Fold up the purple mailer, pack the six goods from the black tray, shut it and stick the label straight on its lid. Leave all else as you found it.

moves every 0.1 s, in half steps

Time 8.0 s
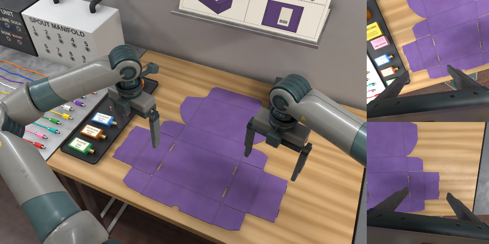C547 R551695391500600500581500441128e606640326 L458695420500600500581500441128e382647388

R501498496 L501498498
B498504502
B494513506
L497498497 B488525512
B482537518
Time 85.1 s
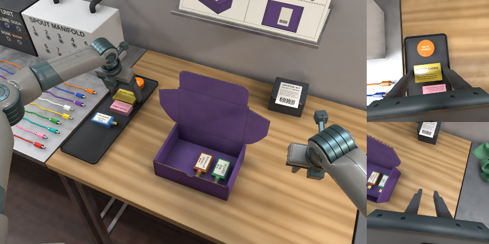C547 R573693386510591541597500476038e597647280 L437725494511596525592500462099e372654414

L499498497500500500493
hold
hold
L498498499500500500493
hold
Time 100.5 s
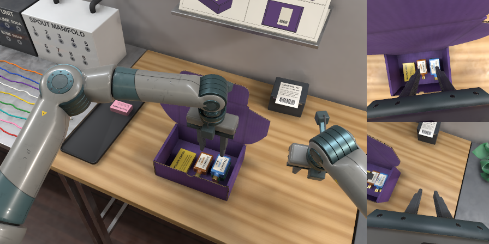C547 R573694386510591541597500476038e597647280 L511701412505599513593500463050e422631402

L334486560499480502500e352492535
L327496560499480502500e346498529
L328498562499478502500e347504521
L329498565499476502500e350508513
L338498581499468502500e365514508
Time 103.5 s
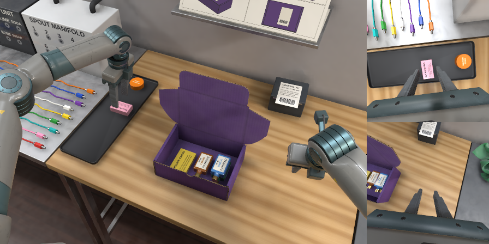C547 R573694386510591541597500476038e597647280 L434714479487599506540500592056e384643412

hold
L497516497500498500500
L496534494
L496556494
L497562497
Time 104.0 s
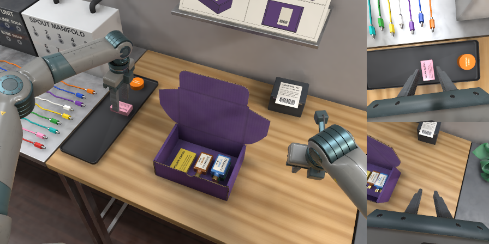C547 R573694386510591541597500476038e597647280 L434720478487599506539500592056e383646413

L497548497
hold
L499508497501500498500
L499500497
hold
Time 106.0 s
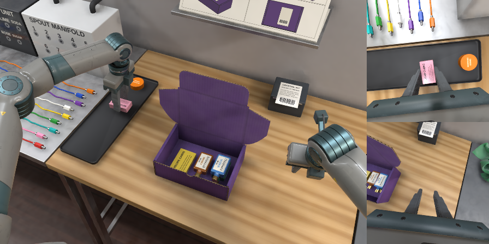C547 R573694386510591541597500476038e597647280 L434718478487599506540500592041e383646413

L509388473500528500500e496446483
L514412454500548500500e480456485
L519440441500566500500e467466487
L523464432500578500500e460476488
L529474423498584499500e461482491
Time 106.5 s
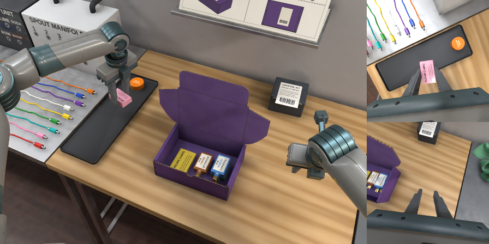C547 R573694386510591541597500476038e597647280 L438704469490599511572500570041e377637410

L536478415498586499500e465486490
L546480406498586499500
L560484393500586500500
L576486380500584500500
L587488369499578502500e524486499
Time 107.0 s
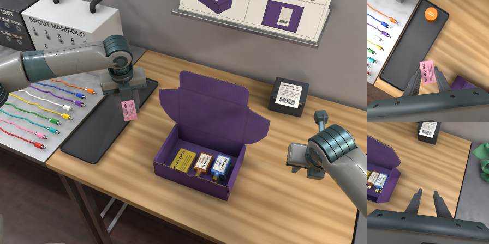C547 R573693386510591541597500476038e597647280 L449701449498599515599500517041e371634408

L597492366497570501500e543484500
L610494376497560501500e568484502
L622498390498552499500e592488502
L635500410498542499500e614492501
L644502426498534499500e630498498
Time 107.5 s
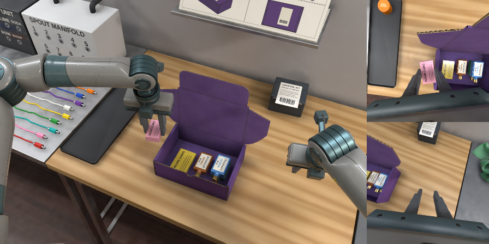C547 R573694386510591541597500476038e597647280 L473700427502599514598501478041e384630408

L650502437498528499500e641502492
L652504443499526497500e643506487
L647512445501524498500
L634526450501522498500
L594558465
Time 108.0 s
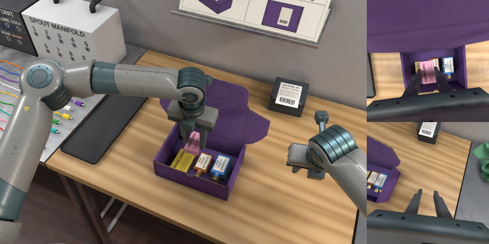C547 R573694386510591541597500476038e597647280 L503703416504599513592501462041e412631405

L551586480501508498500
L516598493e523554513
L501588498e507546514
L498556499
L498528499501500498510
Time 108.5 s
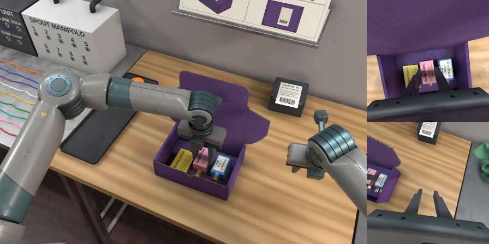C547 R573694386510591541597500476038e597647280 L507719414505599513592500460041e419640407

L498508499500500500508
hold
L496500499500500500500
L496498499
hold
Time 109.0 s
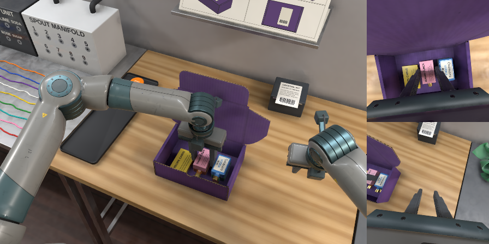C547 R573694386510591541597500476038e597647280 L507720414505599513591500460049e419641407

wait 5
L496498500
hold
hold
hold
hold
L498448499
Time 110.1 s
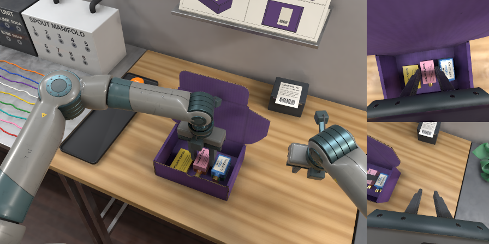C547 R573694386510591541597500476038e597647280 L507720415505599513592500460049e419640407

L493402501501500498503
L463376511509500495500e455434488
L426392522518500492506e413434497
L384432535529500488500e366446506
L356466548535500484505e334466511
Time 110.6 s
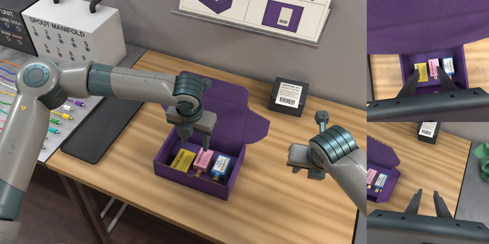C547 R573693386510591541597500476038e597647280 L498702417509597521591500460058e407629406

L340488554540500481500
L337494557540500481500
L342496566535500484500
L349496580529500488500e328532489
L365500601518500492500e351542485
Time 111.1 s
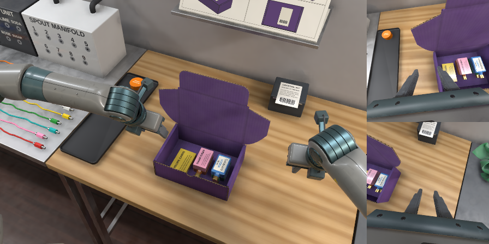C547 R573693386510591541597500476038e597647280 L470700428520588543591499459063e369630406

L379502619510500497503e375544484
L396506635e406546488
L412512648e435546495
L435518657e468544504
L456524663e505538515
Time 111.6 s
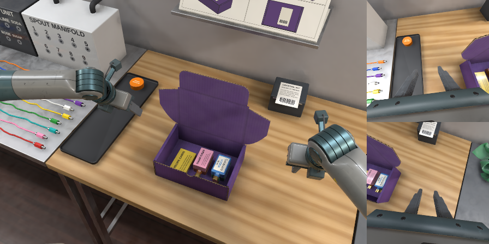C547 R573693386510591541597500476038e597647280 L446702457522585548591499459066e349639403

L480528667e537538526
L497532667502498501503e565534532
L510534668e586542539
L513536667e602546541
L515534661e612552538
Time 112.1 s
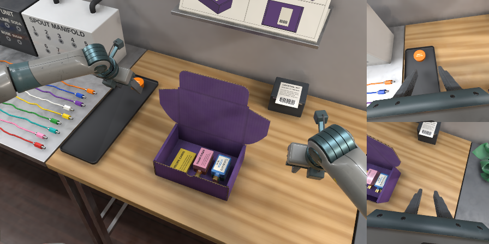C547 R573694386510591541597500476038e597647280 L444709491521586547591500459069e360646410

L516532653e624556535
L512524615e602546524
L510514566e568528512
hold
hold
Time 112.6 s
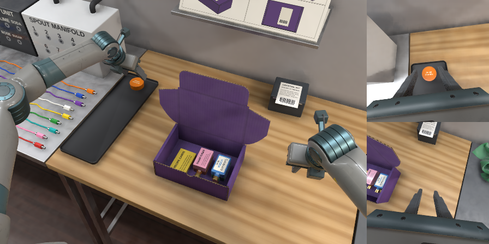C547 R573694386510591541597500476038e597647280 L446714512521585548591500460069e376653414

L503496499503500499500
hold
L503504499
L503518499
L505534498
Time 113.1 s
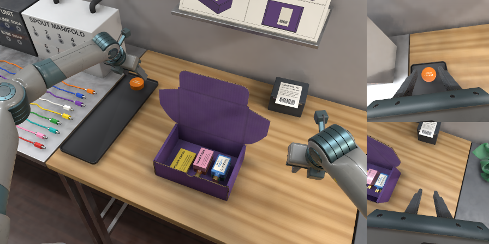C547 R573694386510591541597500476038e597647280 L446714513522585548591500459069e377654414

L503552497
L503558497
L501542498
L499522497501500498500
hold
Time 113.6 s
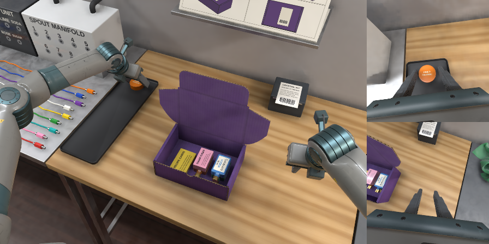C547 R573694386510591541597500476038e597647280 L447723513522585548591500460069e377658415

hold
hold
L499498497500500500493
hold
L499498497502500501493
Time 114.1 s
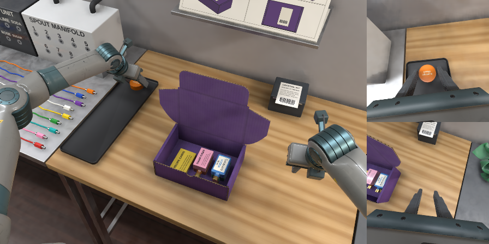C547 R573694386510591541597500476038e597647280 L447724513522585549591499460062e376659415

hold
L499496497500500500493
hold
L499496497500500500493
hold
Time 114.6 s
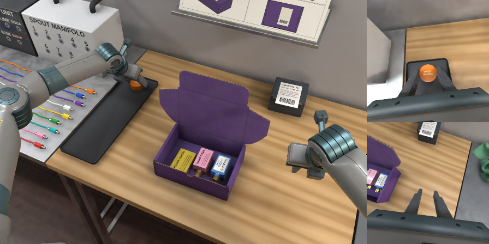C547 R573694386510591541597500476038e597647280 L447724513522585549591500460055e376659415

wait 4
L501498498
hold
hold
hold
L499454497
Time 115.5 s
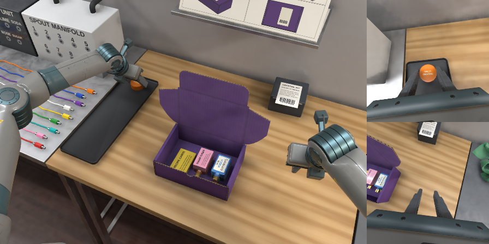C547 R573694386510591541597500476038e597647280 L447724513522584549591500459054e376659415

L499414493e507460494
L497384471e487440488
L492388439e462434482
L488418396e428438475
L484448364498500499500
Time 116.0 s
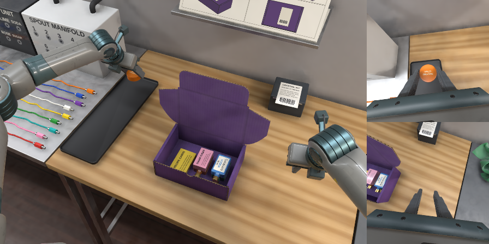C547 R573694386510591541597500476038e597647280 L446705503522584550591500460054e370648412

L483474338
L481484327
L486488320e421470466
L493488318
L512490320
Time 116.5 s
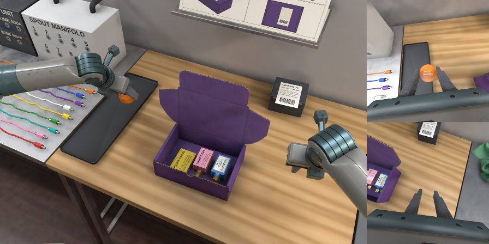C547 R573693386510591541597500476038e597647280 L444701469522584550592500460054e351640405

L533490326
L558492334e537462500
L580494343e570456509
L602496353e604450514
L616496366497500501500e630454515
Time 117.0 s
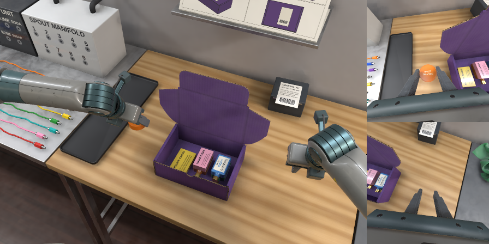C547 R573693386510591541597500476038e597647280 L456700440522584549592500460054e357633404

L634496388e652458514
L644498409e664468510
L648508428e667482507
L640524442e658498503
L601558459e622524508
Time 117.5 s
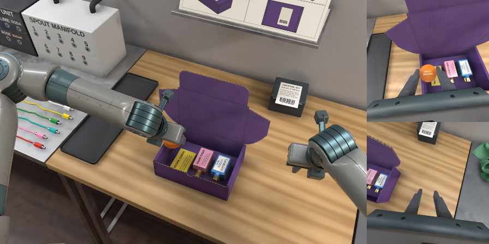C547 R573694386510591541597500476038e597647280 L487702421521585549592500460054e388626406

L556590477e578548516
L519604490e541560521
L501598496
L498564499
L499534497500500500510
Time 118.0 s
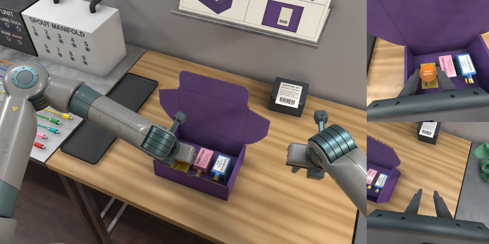C547 R573694386510591541597500476038e597647280 L492719419522585549592500460054e399635409

L499510497500500500509
hold
hold
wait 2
L496454499
L493408501500502500500e479450483
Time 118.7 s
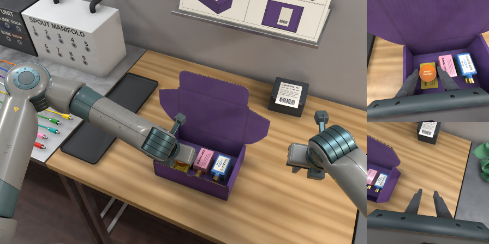C547 R573694386510591541597500476038e597647280 L492720419522585549592499460063e400636409

L483374510503506499500e454436479
L465376523503512499497e428444482
L443402540503522499500e395474492
L423428557503528497500e368498496
L411448566506534496500
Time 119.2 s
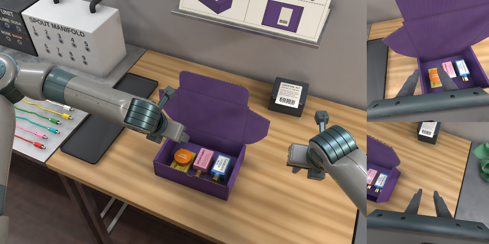C547 R573694386510591541597500476038e597647280 L485698424527584547587500451060e384626406

L405454570506534496500
L404456567506536496500
L409458565506534496497
L434470547505524498500
hold
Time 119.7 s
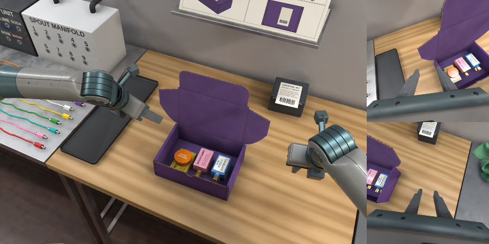C547 R573693386510591541597500476038e597647280 L467690438540581542573500432057e355633404

hold
L498496499
L499496497500500500500e503494499
hold
L498498499
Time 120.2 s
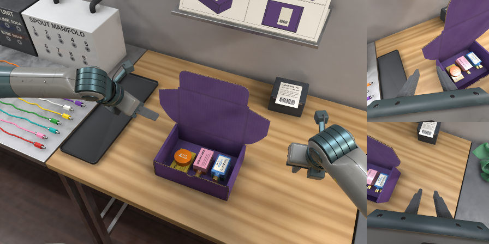C547 R573694386510591541597500476038e597647280 L465689439541581542572500431057e353633403

hold
hold
hold
hold
B499500500
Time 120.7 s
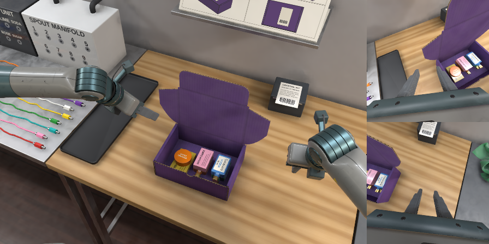C547 R573694386510591541597500476038e597647280 L465689439541581542572500431057e353633403

B490500500
B477499500
B466499500
B466499500
B477499500
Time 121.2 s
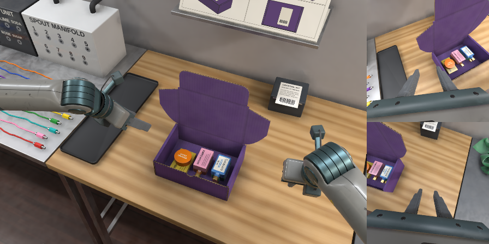C547 R568693375510591541597500476038e592647269 L460688428541581542572500431057e348633392

hold
hold
hold
hold
hold
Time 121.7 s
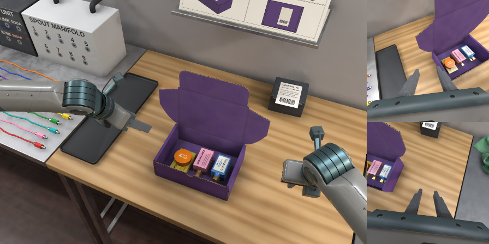C547 R568694374510591541597500476038e592647268 L460689427541581542572500431057e348633391

hold
hold
hold
hold
hold
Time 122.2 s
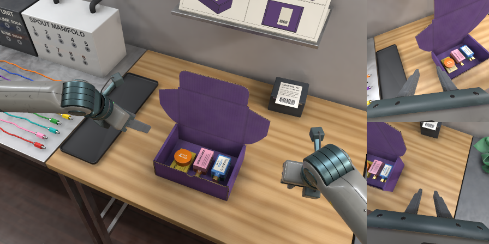C547 R567694374510591541597500476038e591647268 L460689427541581542572500431057e347633391

hold
hold
R496498505502498501506 L501498503
R474492539506490500500 L518498525500506500500
R449486579513478499507 L537498547497514501500
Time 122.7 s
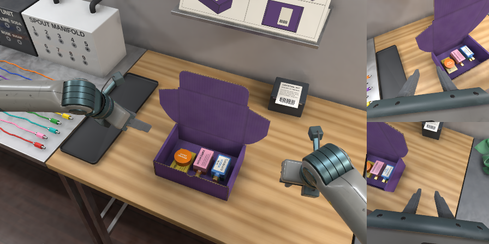C547 R567693375510590542597500477044e591647269 L460689427541581542572500430057e348633391

R429480612518470499500 L553498567497518501500
R421480628520466497507 L557498573498520499500
R418478629522464498500e468504591 L544496552498514499500
R421476621522466500500e468504584 Le527504509
R442480585517476500500
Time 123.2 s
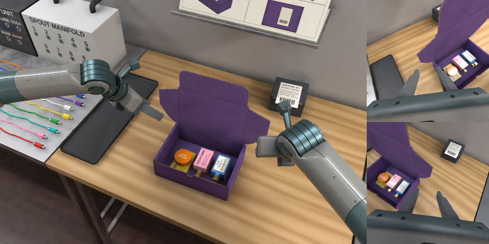C547 R550690401498584555600501502058e586647285 L470689439545582535563499423057e357636395

R464486546511486500500 L500494500
hold
hold
hold
hold
hold
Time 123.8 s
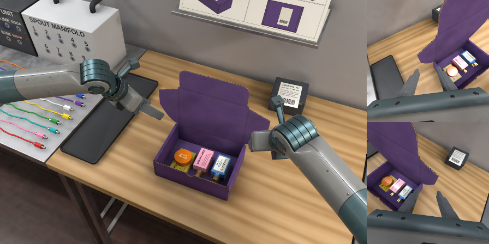C547 R548689405496582557600501506058e584647289 L470688439545582535563499423057e357636395

R499498523 L518498514
R500500549 L538500528503502499500
R498500568 L553500539
R496502563500502500500 L550502537
R484498524496502499500 L528498505499500504500
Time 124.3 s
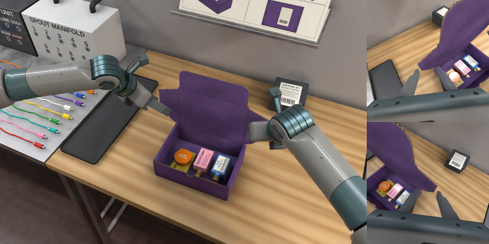C547 R548689414496582557600501506058e580648297 L477689445545582535563499422057e364637397

R471494482492502499478 L506494468494498509479e527484498
R456490454486510498500 L495492438490490513500e527468492
R447492451480520501468 L498492426488480514468e539458488
R434492467482530501500 L518492428487470512500
R447498481484540502493 L521498448489460511494
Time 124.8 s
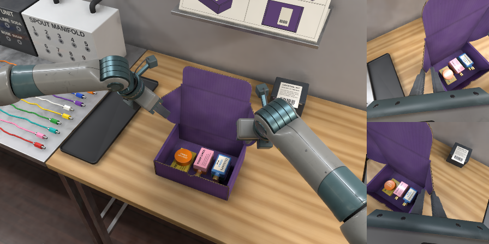C547 R540688408501587549600501496020e577643300 L478688436536587534570499428019e370631395

R455498493487546501500 L525498460490454509500
R460498497488548502495 L524498467493452508495
R465496501491550501500 L523496475491450505500
R471496503493548501500 L520496482494452504500e577474486
R481496503496534500500 L513496488495464502500e558480489
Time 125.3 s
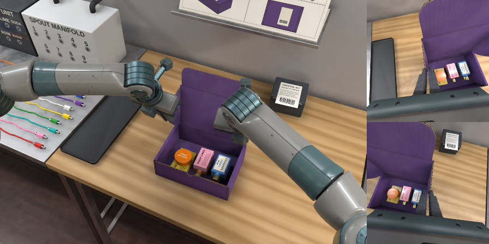C547 R533688408513590540594501467008e567636309 L482688430521590537588499452008e385624393

R488496502497520501500 L507496492
hold
R496498499500502500493 L500498496500500500492
hold
hold
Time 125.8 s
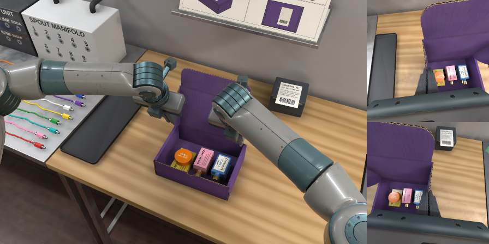C547 R532688408518591537590500456002e565635312 L483688430515591538593500463002e388622391

L499498497500500500500
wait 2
R500500496503500499500 L499500497503500499500
R497506490513500494500 L495506491513500494500
R494516483526500489500 L491516484526498489500
R490522477535502484500e531506465 L488522476536500484500
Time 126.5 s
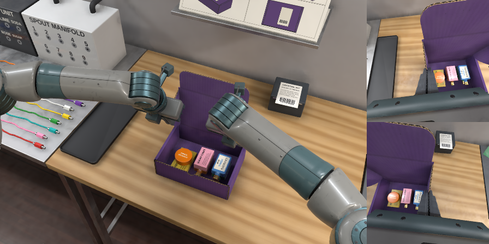C547 R531689407521587545590500456002e567635310 L483690428519587546593500463002e386621391

R488526471540502481500 L487526473540500481500
R488528471540502481500 L487528473540500481500
R489530474540500481500 L488530476540500481500
R490532477540500481500 L490530477540498481500e507518509
R491532479542500482500 L490532477540498481500e519526512
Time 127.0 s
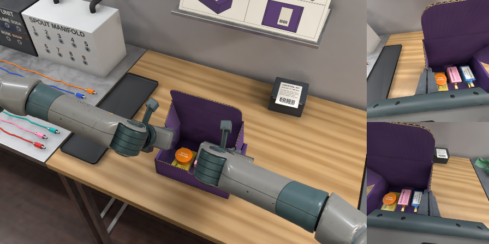C547 R529695403532567567590501457002e573639304 L481696424529567569593499462002e382622392

R490534481542500482500 L491532479542498482500e530536516
R492534482542502482500 L492534482542500482500e537548521
R491536484542502480500 L493534484542500482500e546558525
R493534486540502481500 L495534485538500481500e549562524
R494524489529500488500 L496522488528500485500
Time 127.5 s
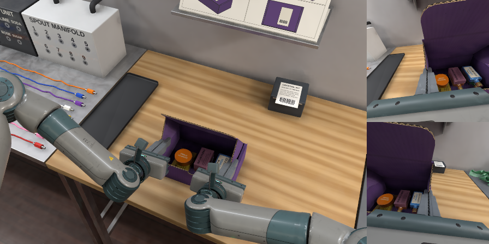C547 R528703400539540583590502457002e574650307 L479703421536540584592498461002e388631396

R495512491516500493500
hold
hold
L499498497
hold
hold
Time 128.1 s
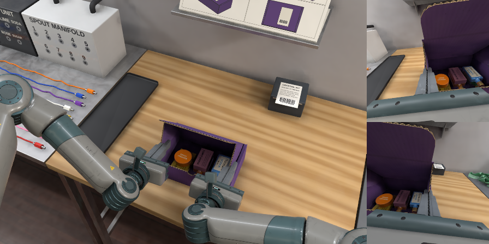C547 R527704399539536585590503457002e574654308 L479704420537536586592498461002e391635397

L499498497501500498510
hold
hold
hold
L496498494497500501500
L485498468483502510500
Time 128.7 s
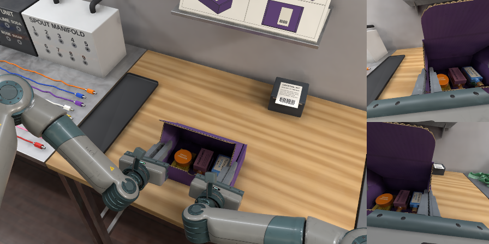C547 R527704399539536585590502457002e574654308 L479704420537536586592497461012e391635397

L466494439464502520500e460446482
L440484439454500524500e429430474
L417472460449492525503e402428469
L398458496449482518500e382438466
L397442521451472515520
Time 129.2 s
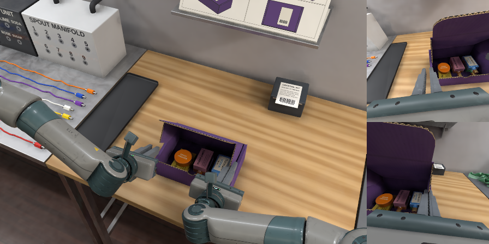C547 R527704399539536585590502457002e574654308 L468701412528562573594500465012e377623392

L423414530449458510500
L461388527446446506539
L500368517445438502500
L525360508444432499512e578440467
L544368498447432494500e597452472
